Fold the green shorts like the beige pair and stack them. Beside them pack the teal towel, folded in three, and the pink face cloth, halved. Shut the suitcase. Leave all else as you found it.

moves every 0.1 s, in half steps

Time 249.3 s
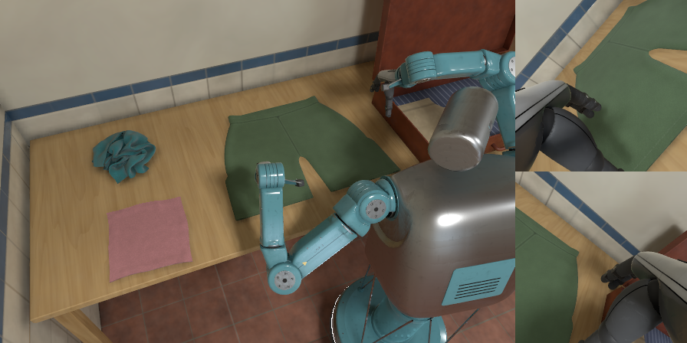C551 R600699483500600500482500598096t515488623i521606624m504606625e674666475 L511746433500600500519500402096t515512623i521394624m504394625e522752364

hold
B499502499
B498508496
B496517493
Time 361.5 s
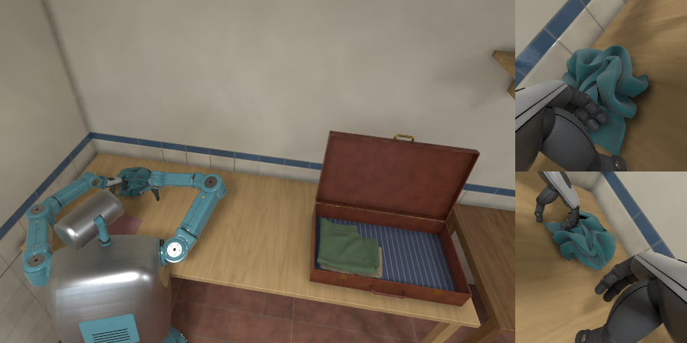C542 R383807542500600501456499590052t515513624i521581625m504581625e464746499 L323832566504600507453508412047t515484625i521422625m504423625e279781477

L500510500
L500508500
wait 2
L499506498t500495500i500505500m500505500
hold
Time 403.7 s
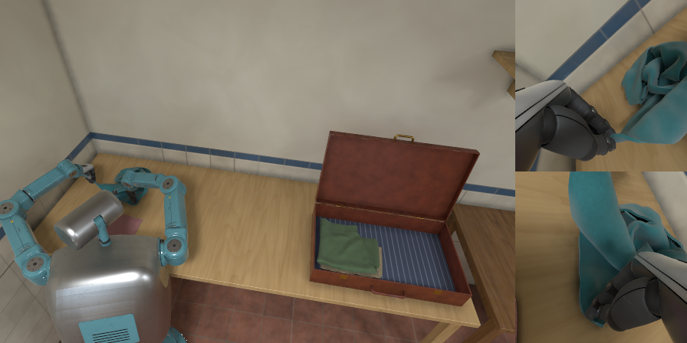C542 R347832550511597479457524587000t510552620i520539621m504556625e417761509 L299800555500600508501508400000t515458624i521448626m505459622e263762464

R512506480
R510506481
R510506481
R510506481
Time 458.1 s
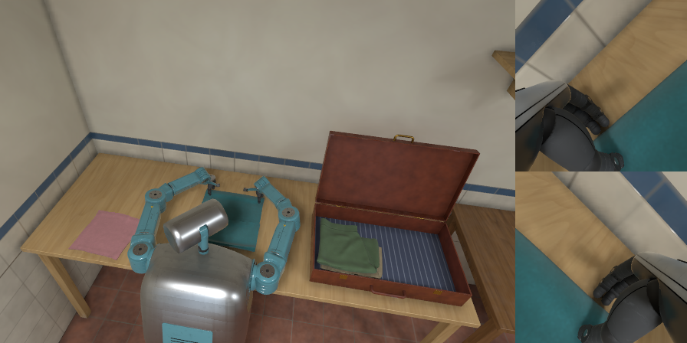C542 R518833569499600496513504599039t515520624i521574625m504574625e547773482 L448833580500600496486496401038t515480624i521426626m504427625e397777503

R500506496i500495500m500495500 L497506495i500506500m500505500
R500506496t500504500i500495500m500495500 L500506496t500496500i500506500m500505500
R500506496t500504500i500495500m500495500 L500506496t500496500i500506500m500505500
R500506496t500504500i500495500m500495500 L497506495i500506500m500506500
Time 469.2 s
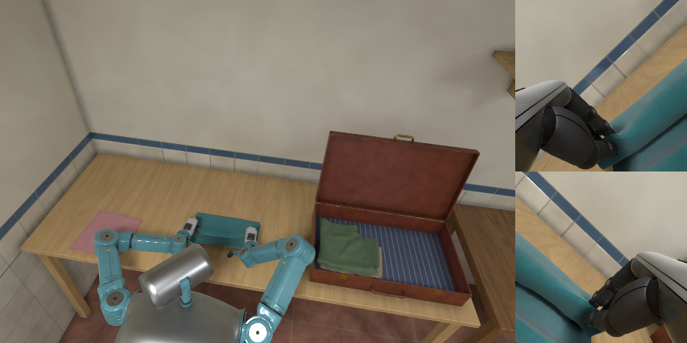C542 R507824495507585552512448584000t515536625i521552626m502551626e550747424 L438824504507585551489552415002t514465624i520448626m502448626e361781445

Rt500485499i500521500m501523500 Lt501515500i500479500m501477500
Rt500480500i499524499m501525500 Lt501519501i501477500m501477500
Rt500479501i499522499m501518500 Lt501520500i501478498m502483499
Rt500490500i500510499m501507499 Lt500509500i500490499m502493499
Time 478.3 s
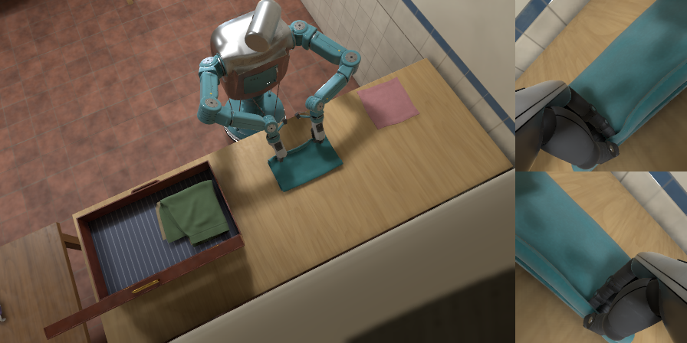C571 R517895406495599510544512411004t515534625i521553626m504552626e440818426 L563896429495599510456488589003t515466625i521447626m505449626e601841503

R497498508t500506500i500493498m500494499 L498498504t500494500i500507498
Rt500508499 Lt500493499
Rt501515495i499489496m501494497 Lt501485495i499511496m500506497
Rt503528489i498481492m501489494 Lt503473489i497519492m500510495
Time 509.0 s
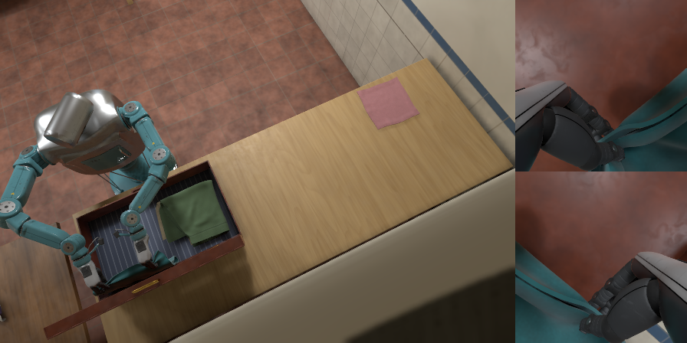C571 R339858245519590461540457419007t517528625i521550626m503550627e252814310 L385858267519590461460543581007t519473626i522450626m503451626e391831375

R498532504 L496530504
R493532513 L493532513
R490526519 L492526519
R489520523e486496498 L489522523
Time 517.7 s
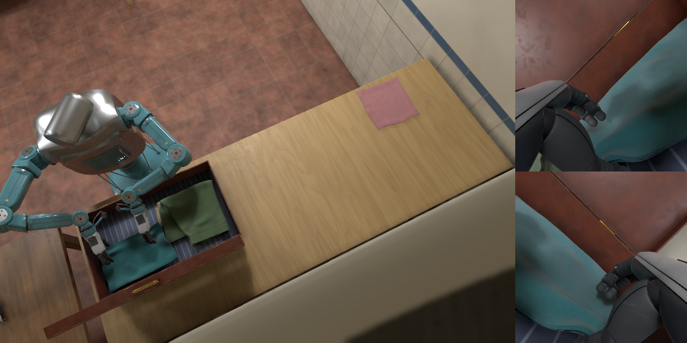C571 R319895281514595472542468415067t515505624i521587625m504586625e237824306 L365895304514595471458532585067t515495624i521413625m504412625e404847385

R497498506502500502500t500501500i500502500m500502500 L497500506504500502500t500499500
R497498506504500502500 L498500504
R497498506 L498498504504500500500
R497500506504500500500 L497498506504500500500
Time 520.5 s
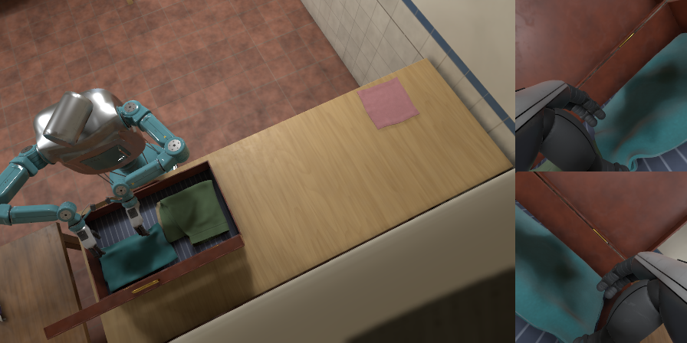C571 R315876289507599486544485412066t515506624i521587625m504587625e232810312 L361876311507599486457516589066t515494624i521413625m504412625e405835387

R498446504506500503500 L497446506508500503500
R498450504506500503500 L498452504506500503500
R498458504506502503500e498476516 L500460502506500503500
R500470502504500502500 L500470502504500502500e496478500
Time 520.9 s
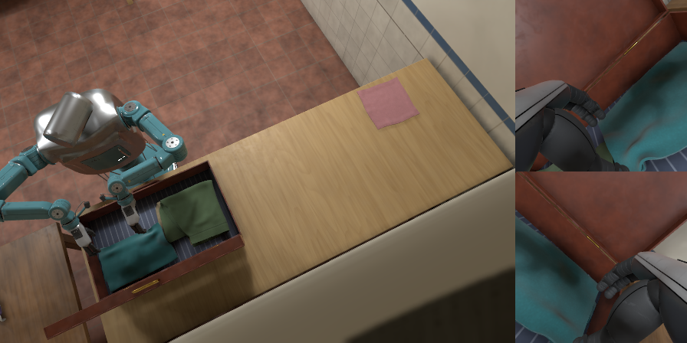C571 R315867290506599490544489411066t515506624i521587625m504587625e230805315 L361867312505599490456511589066t515494624i521413625m504412625e404830386

R500478500502500502500 L500478502
L498486502
hold
hold
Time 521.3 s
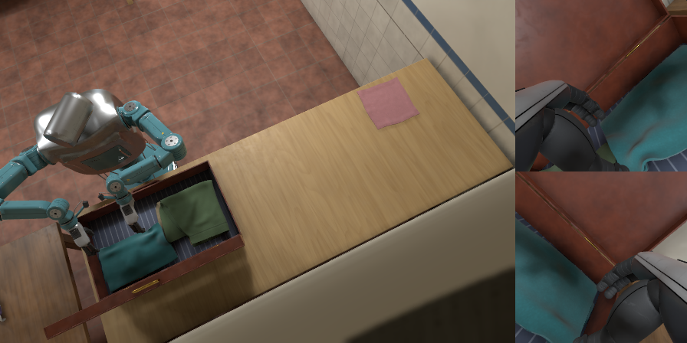C571 R315864290505599491544490411066t515506624i521587625m504587625e230803316 L361864313505599490456511589066t515494624i521413625m504412625e404828387

R500500500
L500500500
B500502500
B500505500
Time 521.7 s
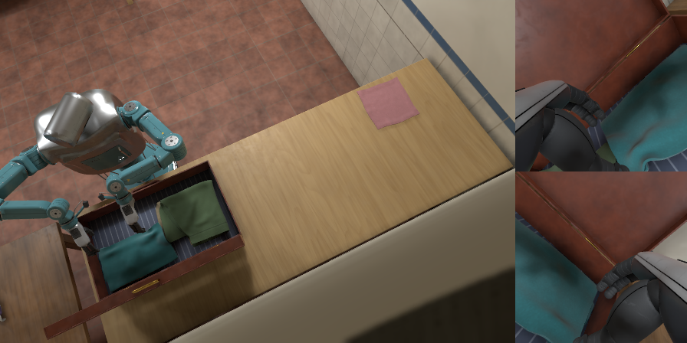C571 R315864290505599491544490411066t515506624i521587625m504587625e230803316 L361864313505599490456511589066t515494624i521413625m504412625e404828387

B499509501
B499513501
B499517501
B499520501
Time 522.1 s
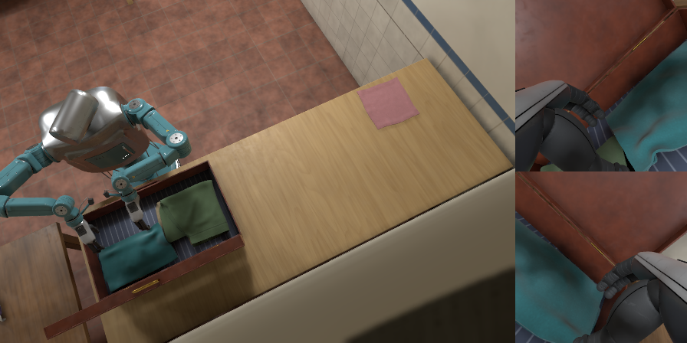C571 R321864294505599491544490411066t515506624i521587625m504587625e235803319 L367864316505599490456511589066t515494624i521413625m504412625e409828390

B499523501
B498527501
B498531501
B498534502
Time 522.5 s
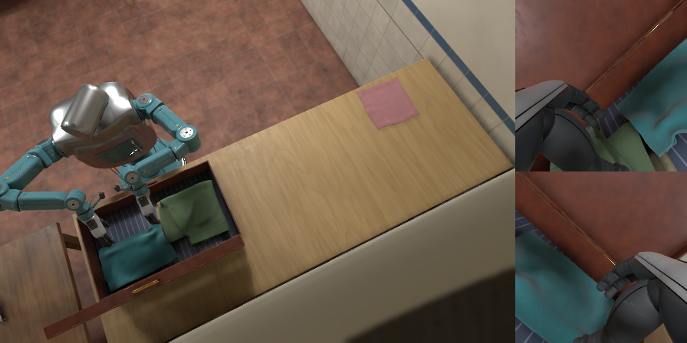C571 R332864300505599491544490411066t515506624i521587625m504587625e245803325 L378864323505599490456511589066t515494624i521413625m504412625e419828396

B498537502
B497540502
B497543502
B497546502
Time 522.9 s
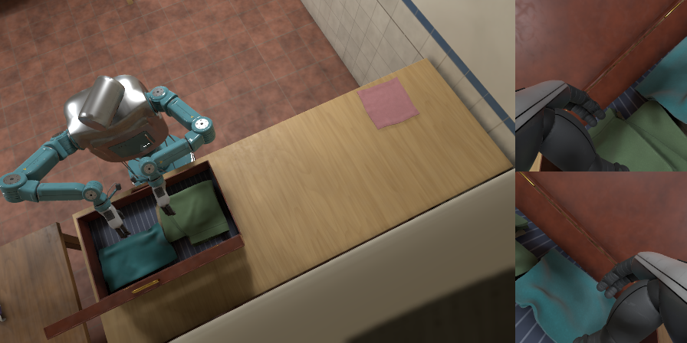C571 R349864310505599491545490411066t515506624i521587625m504587625e261803334 L394864334505599490455511589066t515494624i521413625m504412625e434828407

B497549502
B497552502
B497554503
B496556503
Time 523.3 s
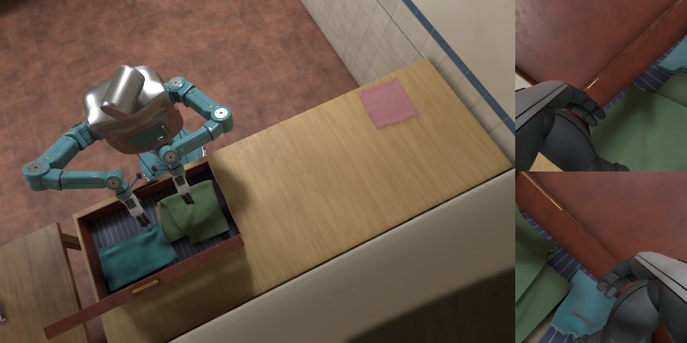C571 R367864321505599491546490412066t515506624i521587625m504587625e281803346 L412864345505599491455511588066t515494624i521413625m504412625e454828420

B496559503
B496561503
B496563503
B496565503
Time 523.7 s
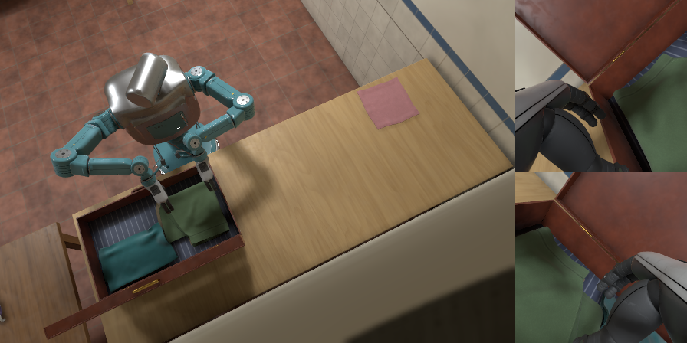C571 R394864338505599491546490412066t515506624i521587625m504587625e305803360 L439864362505599491454511588066t515494624i521413625m504412625e477828436

B496567503
B496569503
B496570503
B495571504
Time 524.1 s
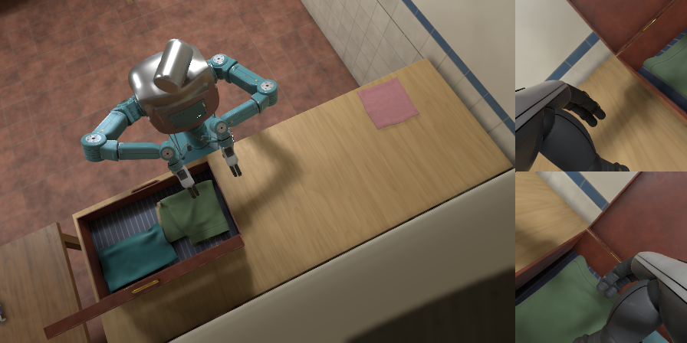C571 R422864356505599491547490413066t515506624i521587625m504587625e332803376 L467864380505599491453511588066t515494624i521413625m504412625e503828453

B495572504
B495573503
B496574503
B495574504
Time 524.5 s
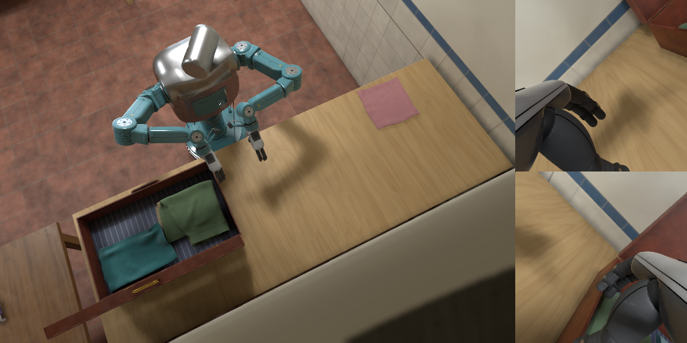C571 R447864372505599491548490413066t515506624i521587625m504587625e360803394 L491864397505599491452511587066t515494624i521413625m504412625e531828473

B495574504
B495574504
B496575503
B495575503
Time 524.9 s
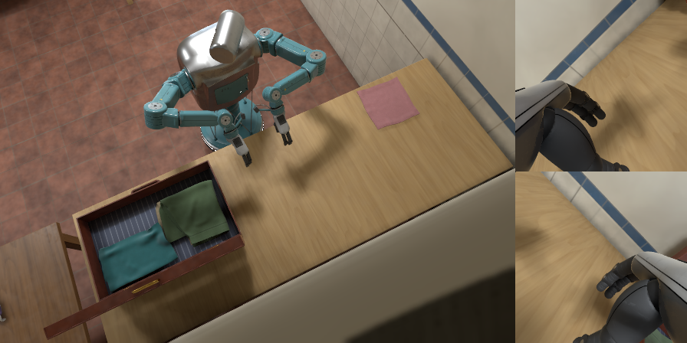C571 R479864394505599491549490414066t515506624i521587625m504587625e389803412 L524864419505599491451511586066t515494624i521413625m504412625e558828493

B495574504
B495573504
B496572503
B496571503
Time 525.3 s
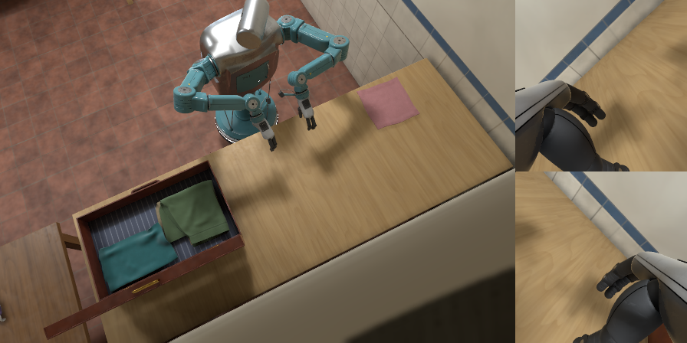C571 R507864413505599491550490414066t515506624i521587625m504587625e417803430 L552864439505599491450511586066t515494624i521413625m504412625e586828513

B495570504
B495569504
B496568503
B496566503
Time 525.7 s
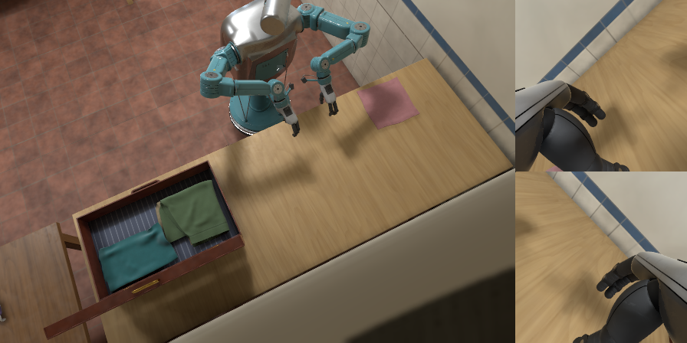C571 R531864429505599491551490415066t515506624i521587625m504587625e443803448 L575864456505599491449511585066t515494624i521413625m504412625e611828533

B496564503
B496562503
R500500500 B496560503
B496558503
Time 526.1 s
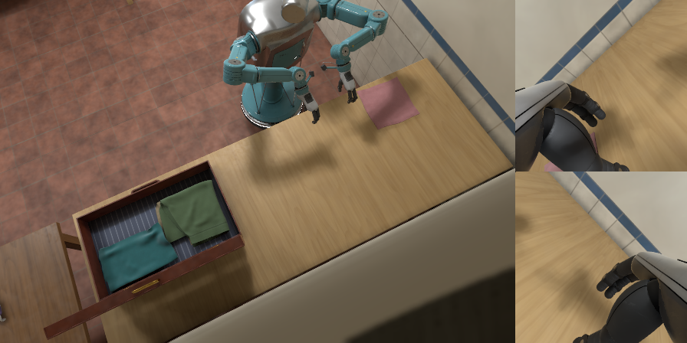C571 R557864448505599491552490415066t515506624i521587625m504587625e467803464 L601864475505599491448511585066t515494624i521413625m504412625e634828551

B497556502
B497553502
B497550503
B497547503
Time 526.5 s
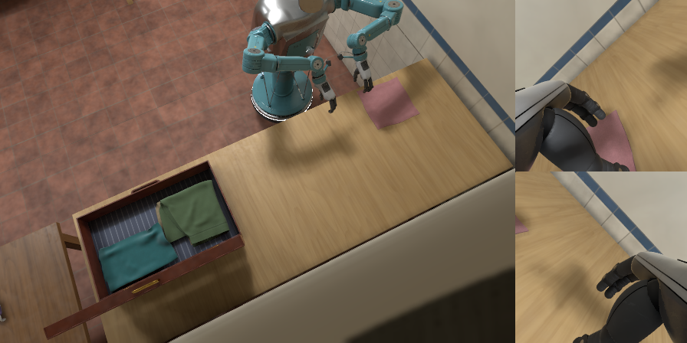C571 R577864462506599491553490416066t515506624i521587625m504587625e487803478 L620864490505599491447511584066t515494624i521413625m504412625e654828566

B497544502
B497542502
B498539502
B498535501
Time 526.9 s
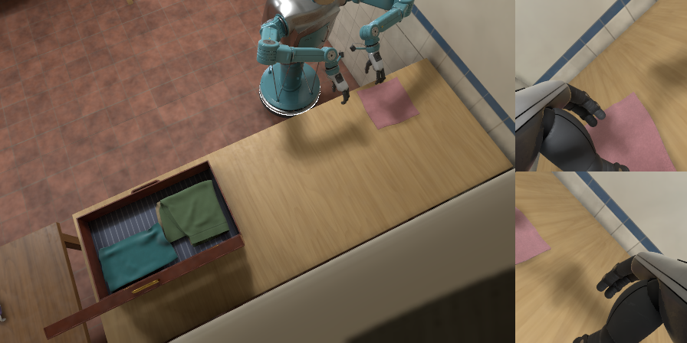C571 R593864474506599491553490416066t515506624i521587625m504587625e503803489 L636864501505599491447511584066t515494624i521413625m504412625e669828578

B498531501
B498528501
B498525501
B499522501
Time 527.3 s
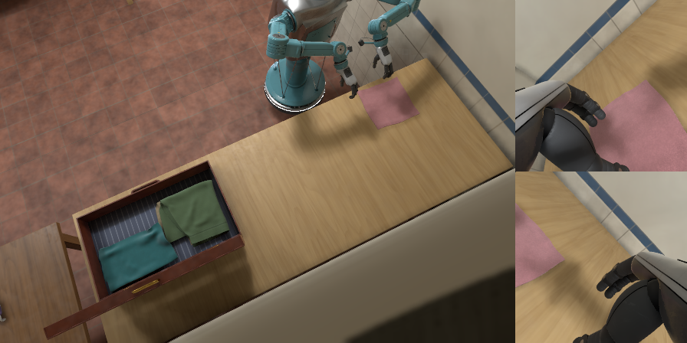C571 R601864481506599491553490416066t515506624i521587625m504587625e514803497 L644864508506599491447511584066t515494624i521413625m504412625e679828586

B499518501
B499514501
B499510501
B500507501
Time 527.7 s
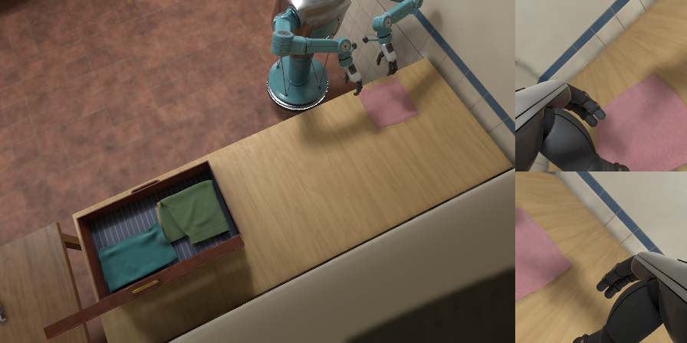C571 R607864485506599491554490416066t515506624i521587625m504587625e519803501 L650864512506599491447511584066t515494624i521413625m504412625e684828591

hold
hold
hold
hold
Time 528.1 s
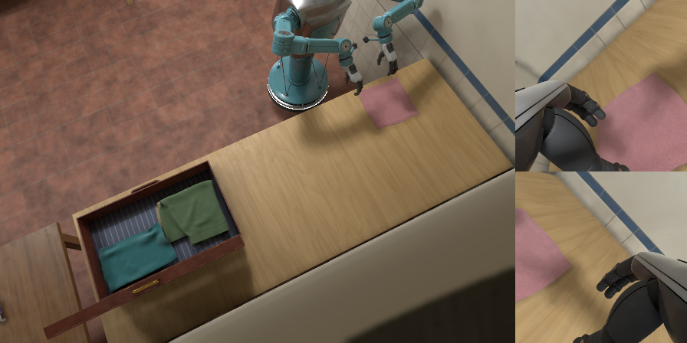C571 R608864485506599491554490416066t515506624i521587625m504587625e520803501 L650864513506599491446511584066t515494624i521413625m504412625e685828591

hold
R508504499t500501500i500499500 L508504497t500499500i500502500
R517506496502502500500t500506500i500496500m500498500 L517506492502502500500t500494500i500505500m500502500
R529512495502504500500t500502500i500498500 L530512487502504502500t500498500i500502500
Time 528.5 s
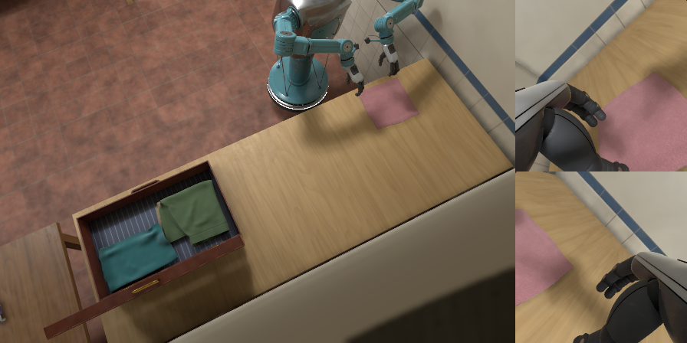C571 R610865484506600492553490416062t515509624i521585625m504586625e522803501 L653865512505600492447510584061t515491624i521416625m504413625e685828592

R537516494502506502500t500505500i500497500m500498500 L538516482502506502500
R543520491502506502500t500499500i500501500 L547520479502506502500
R547524489502506502500 L551526477502506500500
R549530491502508500500 L551530477502506500500
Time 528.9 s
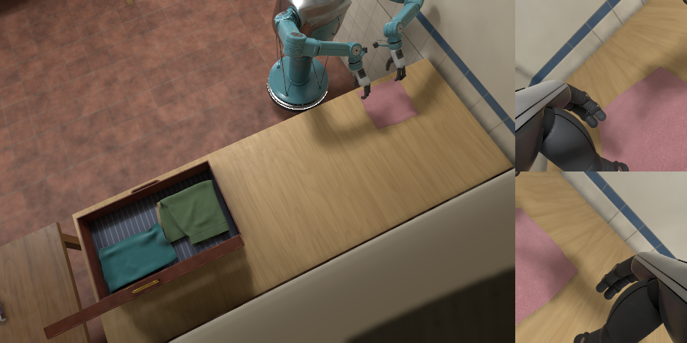C571 R619870483503600494549493413061t515509624i521585625m504585625e533805500 L663870507504600493451508587062t515491624i521415625m504414625e688832594

R549530491502508500500 L551532477504508502500
R545532489502508500500 L549532477504508502500
R545534489504506502500 L547534477502508502500
R545536489504506502500 L547534477502506502500e502514502
